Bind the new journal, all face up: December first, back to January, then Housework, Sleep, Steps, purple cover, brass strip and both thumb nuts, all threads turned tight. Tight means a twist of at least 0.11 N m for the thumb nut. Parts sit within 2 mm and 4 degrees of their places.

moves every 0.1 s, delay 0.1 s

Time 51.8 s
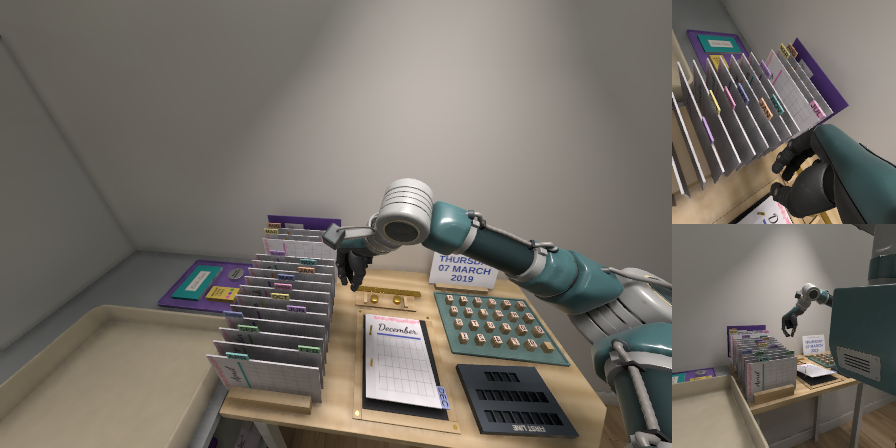C533 R510596327497599483441512580008t515535624i524558625m506558625r490540566l479539560e601569288

R520542465501473504500
R518540461504474503500
R516538459506476502500
R512536461507478501500
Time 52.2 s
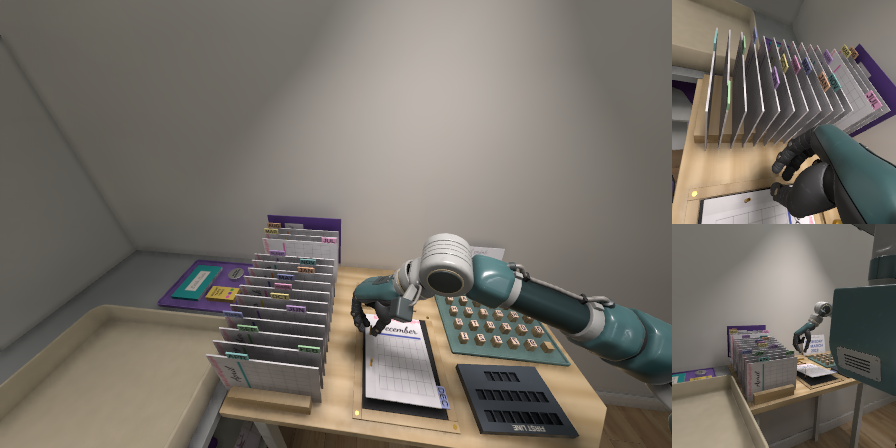C533 R518611314498599486418506557008t515535624i524558625m506558625r490540566l479539560e614575270

R508535466508479500500
R504531476508483500500
R502525486507487499500
R500514494505493499500
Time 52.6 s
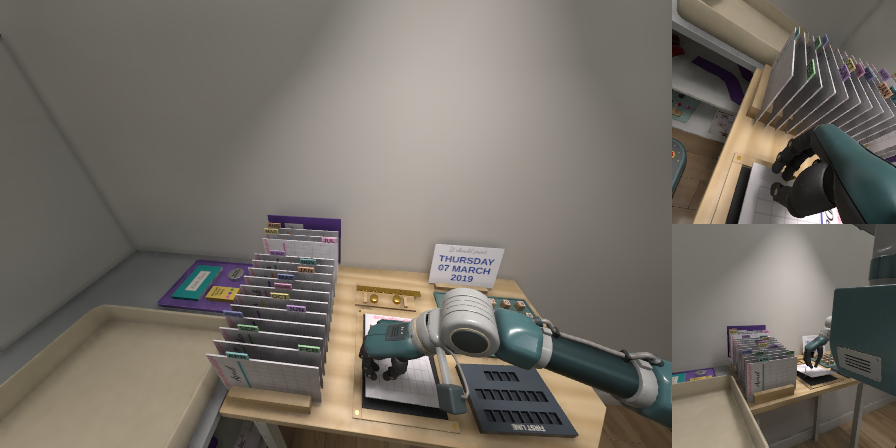C533 R521625302499600497406500533008t515535624i524558625m506558625r490540566l479539560e618577260

hold
hold
hold
hold
hold
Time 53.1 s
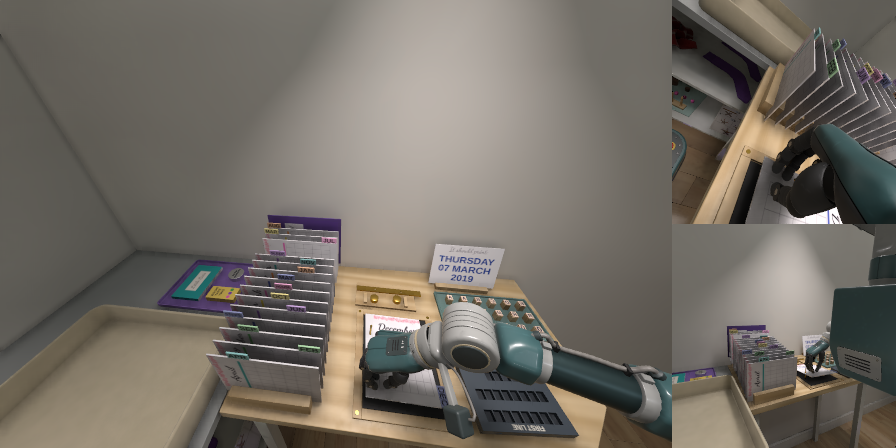C533 R521628302500600500404500529008t515535624i524558625m506558625r490540566l479539560e618577260

R499499500
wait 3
R500501499
R500504499
R499506499
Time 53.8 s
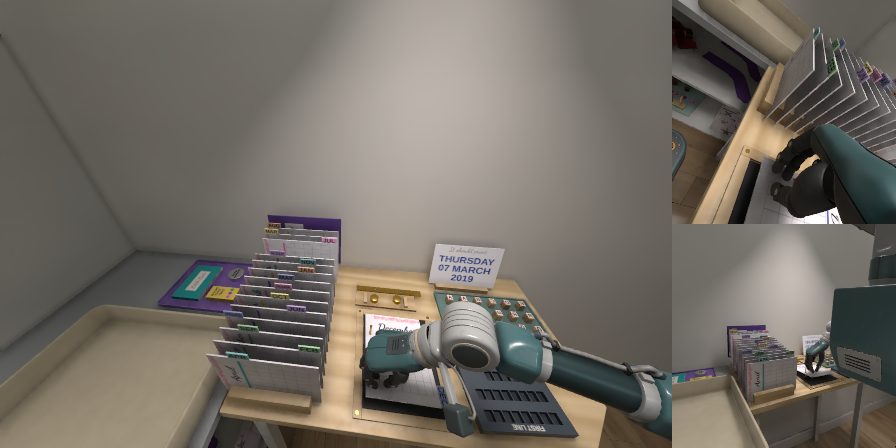C533 R522628302500600500404500529008t515535624i524558625m506558625r490540566l479539560e618577259

R498506499
R499505499
R499505499
R499506499
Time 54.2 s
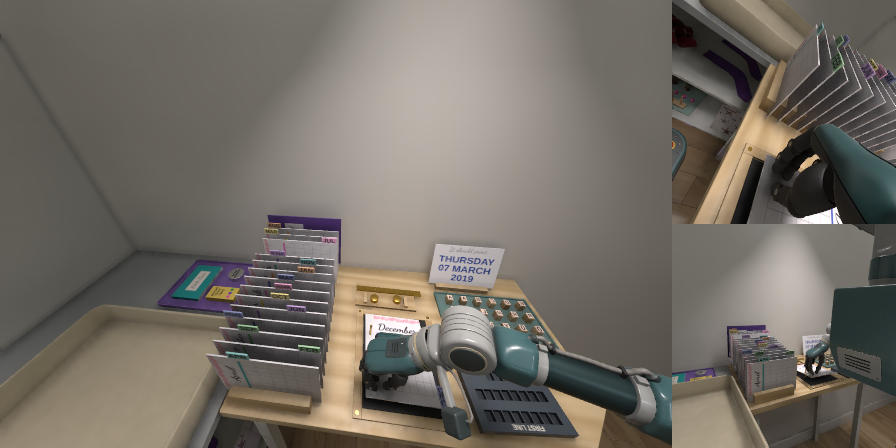C533 R522631302500600500404500529008t515535624i524558625m506558625r490540566l479539560e618578259

R499506499
R499506499
R499505499
R499505499
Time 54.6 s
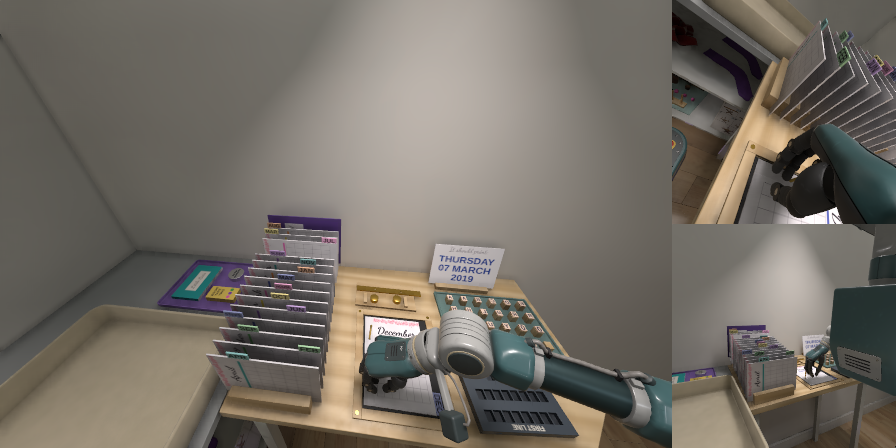C533 R521633302500600500404500529008t515535624i524558625m506558625r490540566l479539560e617579259

R499505500
R499505500
R499502499
hold
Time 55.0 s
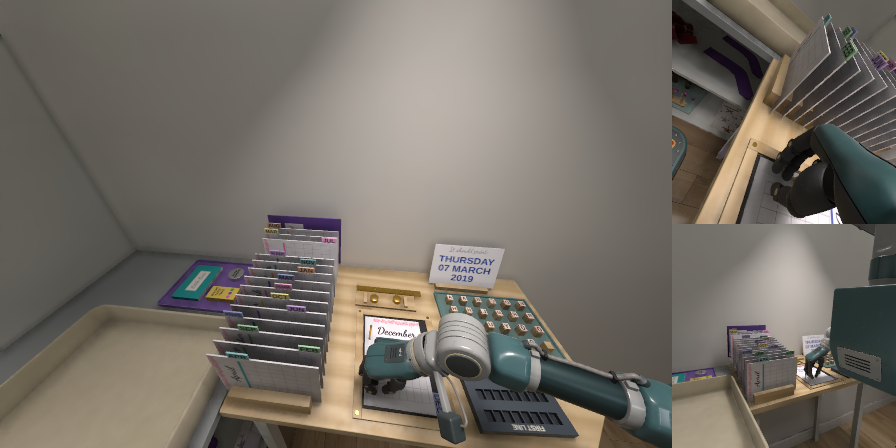C533 R521635302500600500404500529008t515535624i524558625m506558625r490540566l479539560e617580259

hold
hold
R499486499
R499471500499501500500
R499458504496506500500
